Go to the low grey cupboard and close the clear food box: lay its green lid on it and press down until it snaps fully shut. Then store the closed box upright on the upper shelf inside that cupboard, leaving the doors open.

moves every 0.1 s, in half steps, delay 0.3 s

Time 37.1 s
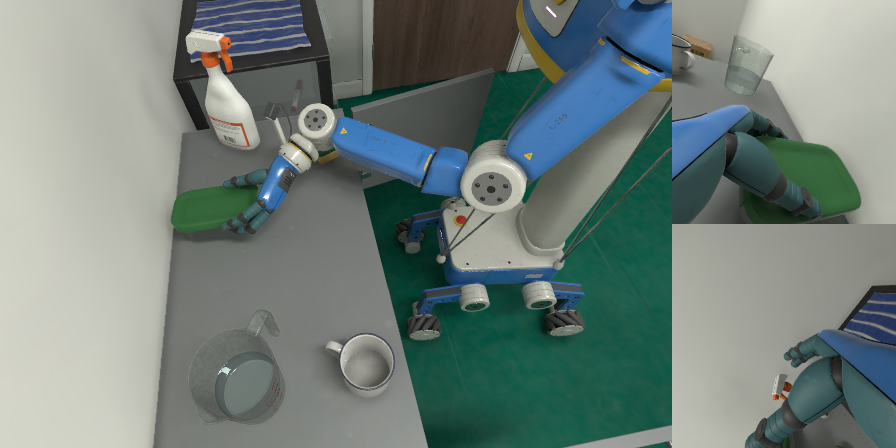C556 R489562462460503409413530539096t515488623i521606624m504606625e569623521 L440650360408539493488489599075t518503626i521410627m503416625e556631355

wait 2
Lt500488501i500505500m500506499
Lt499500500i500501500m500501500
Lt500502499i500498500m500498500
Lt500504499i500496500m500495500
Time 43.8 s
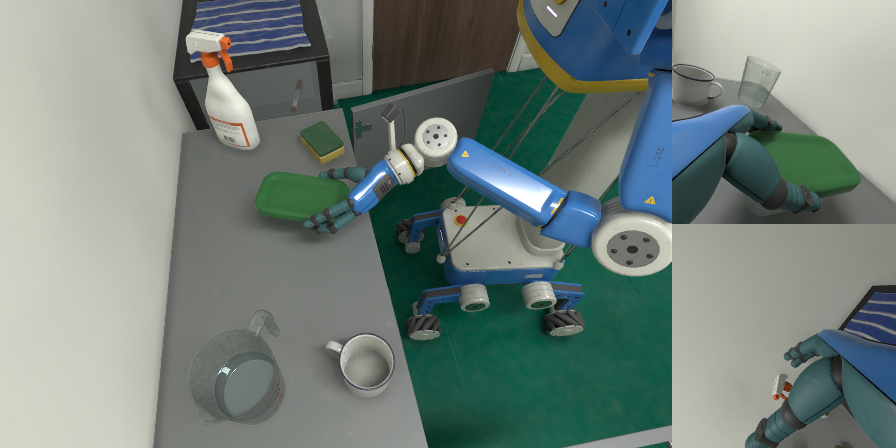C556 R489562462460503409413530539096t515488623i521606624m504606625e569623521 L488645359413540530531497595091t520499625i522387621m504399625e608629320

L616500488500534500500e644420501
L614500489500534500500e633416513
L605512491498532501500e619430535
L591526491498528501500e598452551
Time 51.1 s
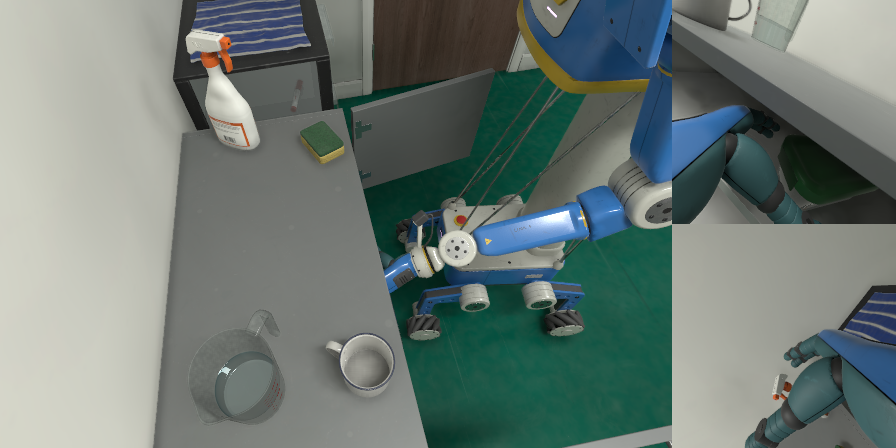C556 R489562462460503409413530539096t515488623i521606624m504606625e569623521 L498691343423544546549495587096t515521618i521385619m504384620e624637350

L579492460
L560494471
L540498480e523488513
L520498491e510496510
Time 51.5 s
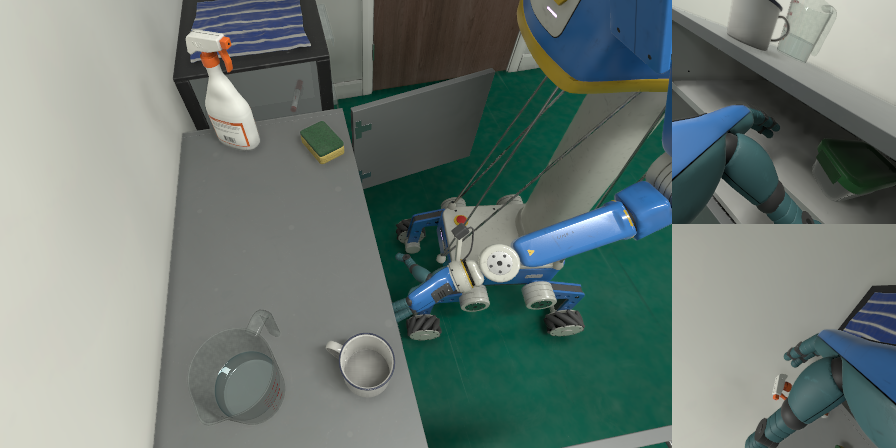C556 R489562462460503409413530539096t515488623i521606624m504606625e569623521 L515690334423544546549495587096t515521618i521385619m504384620e637632350

L508498497e503500505
hold
hold
hold
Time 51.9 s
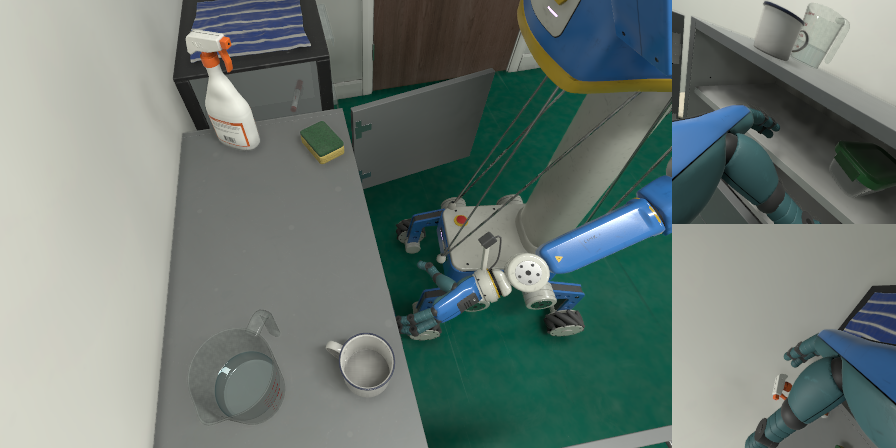C556 R489562462460503409413530539096t515488623i521606624m504606625e569623521 L522690331423544546549495587096t515521618i521385619m504384620e641630352

hold
hold
hold
hold
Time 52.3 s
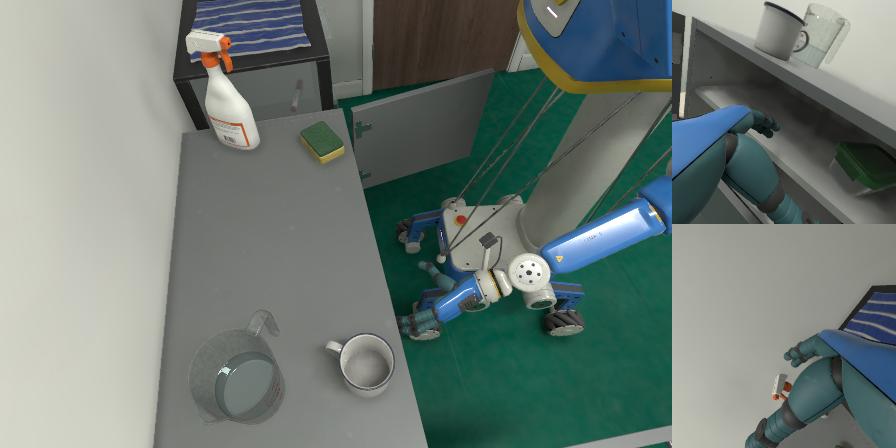C556 R489562462460503409413530539096t515488623i521606624m504606625e569623521 L522689331423544546549495587096t515521618i521385619m504384620e641630352

hold
hold
hold
hold
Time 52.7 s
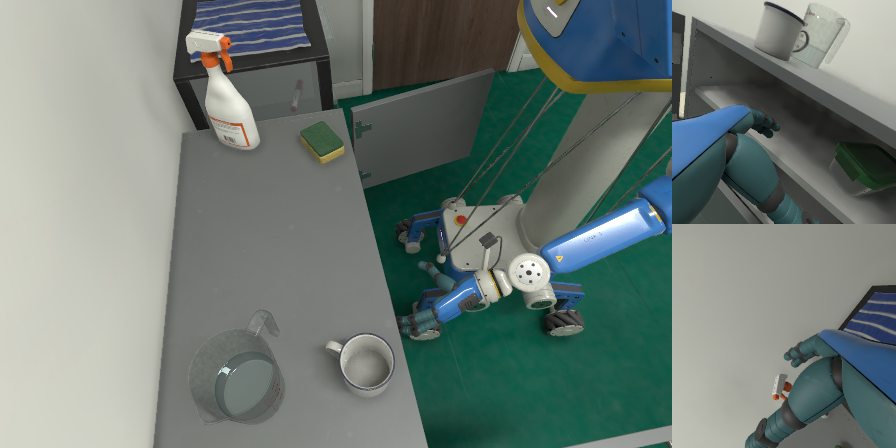C556 R489562462460503409413530539096t515488623i521606624m504606625e569623521 L522689331423544546549495587096t515521618i521385619m504384620e641630352

done
